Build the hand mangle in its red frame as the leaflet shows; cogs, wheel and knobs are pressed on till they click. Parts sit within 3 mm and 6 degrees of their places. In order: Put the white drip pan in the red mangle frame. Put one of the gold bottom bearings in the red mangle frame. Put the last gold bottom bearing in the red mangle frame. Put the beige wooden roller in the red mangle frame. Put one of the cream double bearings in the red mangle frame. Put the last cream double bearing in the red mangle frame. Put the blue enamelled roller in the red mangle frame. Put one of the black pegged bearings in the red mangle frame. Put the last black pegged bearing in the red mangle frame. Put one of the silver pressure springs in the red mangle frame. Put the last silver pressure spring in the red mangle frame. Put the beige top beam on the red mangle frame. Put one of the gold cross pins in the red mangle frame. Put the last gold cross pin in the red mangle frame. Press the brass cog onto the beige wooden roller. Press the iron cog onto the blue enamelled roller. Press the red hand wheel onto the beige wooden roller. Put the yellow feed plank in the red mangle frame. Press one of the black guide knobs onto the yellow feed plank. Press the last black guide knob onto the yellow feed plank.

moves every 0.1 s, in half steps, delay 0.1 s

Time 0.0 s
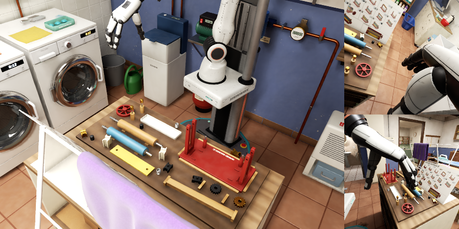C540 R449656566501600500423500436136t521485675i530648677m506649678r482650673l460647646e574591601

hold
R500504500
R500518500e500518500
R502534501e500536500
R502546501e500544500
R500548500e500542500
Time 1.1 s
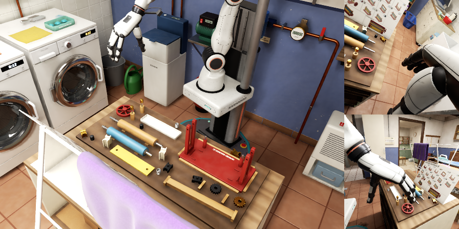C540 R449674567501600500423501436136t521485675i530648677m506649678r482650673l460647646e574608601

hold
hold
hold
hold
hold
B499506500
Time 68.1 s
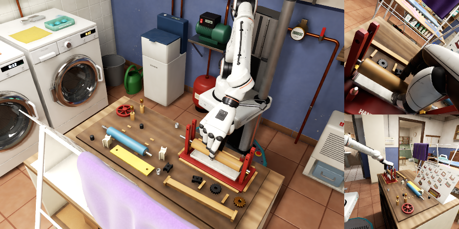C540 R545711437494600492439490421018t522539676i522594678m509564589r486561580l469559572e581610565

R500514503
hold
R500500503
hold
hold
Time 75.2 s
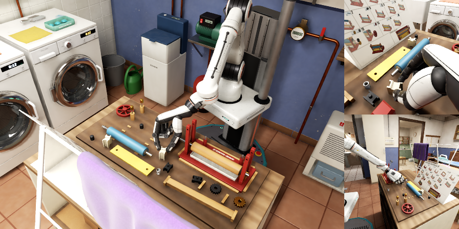C540 R494720453484582445404500528006t521547676i523586677m509562596r486557586l470558577e574612560

R502494501m500500496r500501496l500501497
R502472501m500500496r500501497l500501497
R502444501
R506414500t502514496m500502498r499502498l500500498
R514396496500502500500
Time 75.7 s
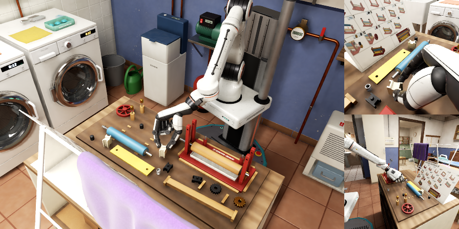C540 R494712453484582445404500528006t521547676i523586677m509562590r486559581l469559573e577610565

R525384490500504500500
R536386486500504500500
R547390482500506500500
R557398478501508498500
R570404471501508498500
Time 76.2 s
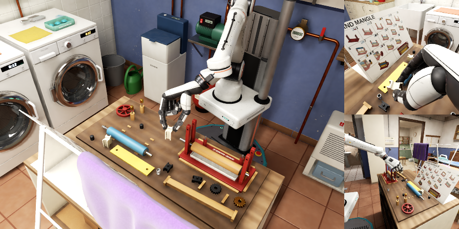C540 R503682450481582446406499533007t522547676i523586677m509564589r485560580l469559572e581609573

R578410467500508500500
R587422464500510500500
R597432462498512499500
R603448457500512497500
R607462455500514497500
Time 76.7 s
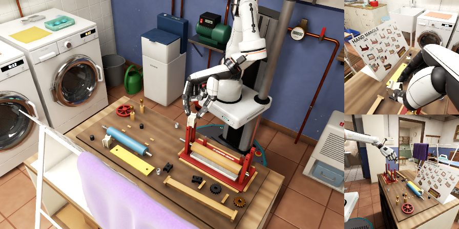C540 R526661440475582448410499543007t522547676i523586677m509564589r485560580l469559572e583610565

R612480454500514500500
R616498452500514500500
R612518454498514499500
R607534455498512499500
R598550460498512499500
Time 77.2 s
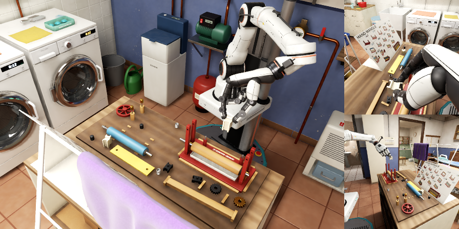C540 R555659428468582452417500555007t522547676i523586677m509564589r485560580l469559572e590617544

R583560466500510500500
R559558475500506500500
R538550483498504499500
R518526494
hold
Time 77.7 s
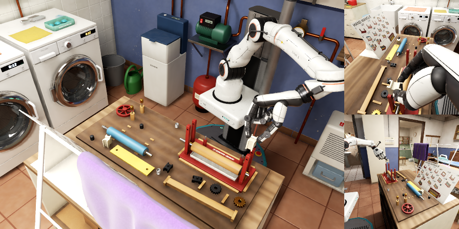C540 R572673420464582455421499561007t522547676i523586677m509564589r485560580l469559572e597624533

R499498504
hold
hold
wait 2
R500504500499504502500
R500508500497508503500
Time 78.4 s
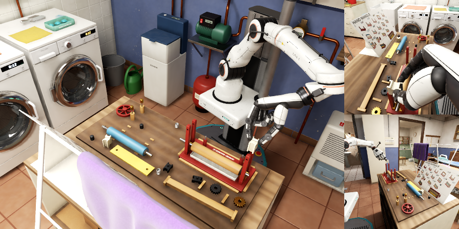C540 R573673421465582454421500561007t522547676i523586677m509564589r485560580l469559572e597624532

R500510500
R499506502499502502500
hold
hold
hold
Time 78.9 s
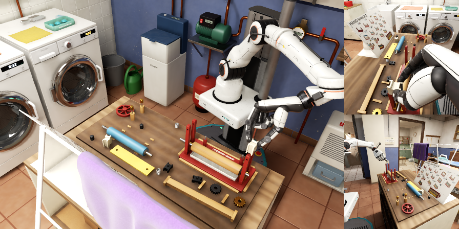C540 R572675420462581455423499564007t522547676i523586677m509564589r485560580l469559572e597625531

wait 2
R500506503
R502514501
R502524501
R500528503
R499534504
R500536503
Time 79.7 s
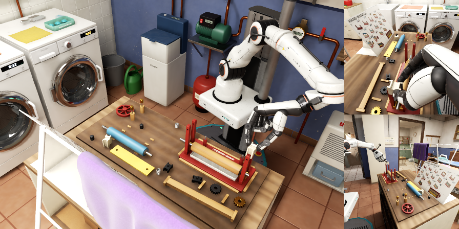C540 R573681420462581455423499564007t522547676i523586677m509564589r485560580l469559572e598625531

R499542502
R499544502
R499556504
R500564503t503514496m500500499r500501499
R499562502
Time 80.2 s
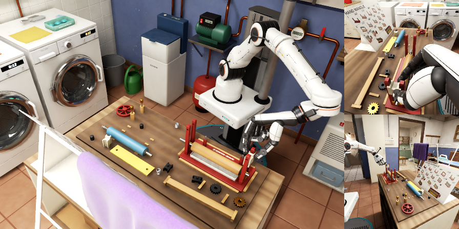C540 R573695420462580455423499564007t522547676i523586677m509564589r485560580l469559572e598627529

R499550502
R500536503
R499526502
R499510502
hold
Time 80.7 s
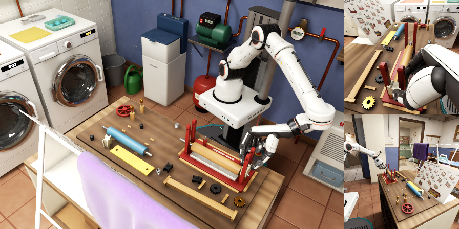C540 R573706420462580455423499564007t522547676i523586677m509564589r486561579l469559572e599628527

hold
Rt502510497i501489496
Rt500503499i500496499
Rt500499500i500501500
Rt500499500i500501500
Rt500499500i500502500
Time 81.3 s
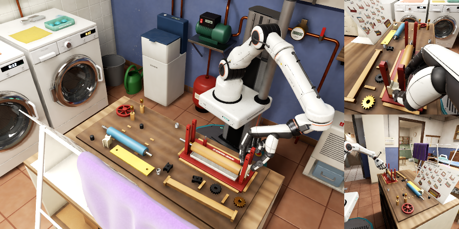C540 R573706420462581455423499564010t522545676i522588677m509564589r486561579l469559572e599628527

Rt500498500i500502500
Rt500495500i500505500m500499502r500499502l500499502
Rt500494500i499505500m500500503
Rt500495501m500498510r500497509l501499506
Ri499502501m500499506r500498506l502496506
Rm500499509l501498507
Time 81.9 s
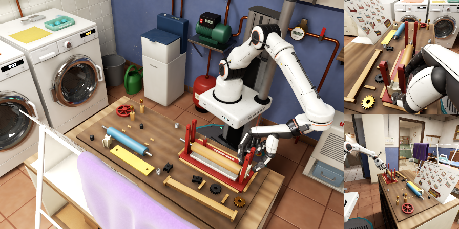C540 R573706420462581455423499564019t521538677i522595678m509562597r486558587l469556578e599628527

Rm500500508r500500503l501499506
hold
Rr500500503
R500492503m499500502r500500503l500500501
R500470503r500500503
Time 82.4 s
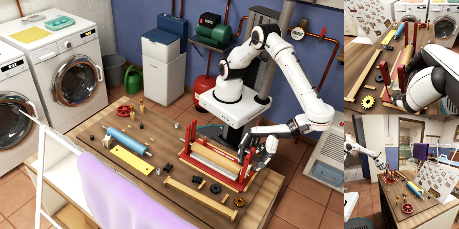C540 R573706420462581455423499564019t521538677i521595679m509562605r486558591l470555584e599628527

R500444503r500500503
R499422502
R497414503
R492420503
R483436507500500500500
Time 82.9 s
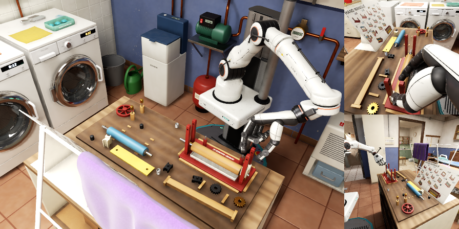C540 R572687421462581455423500564019t521538677i521595679m509561605r486558594l469555584e597625531

R468448512500498500500
R450456521500496500500
R423466531501494498500i501500500
R399478540501492498500
R384492545501490498500
